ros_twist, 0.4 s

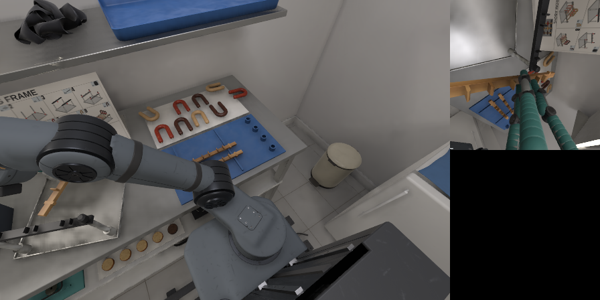R 485 365 221, 48 -34 -81, 82 49 29, 20. Base. Camera 4 132 668, 51 -29 -81, -50 -87 0

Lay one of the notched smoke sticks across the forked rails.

twist: {linear: {x: -0.001, y: 0.000, z: 0.001}, angular: {x: 0.00, y: 0.00, z: 0.00}}
gripper: {position: 0.011}
cmd_vel: {linear: {x: 0.003, y: 0.238}, angular: {z: -0.003}}
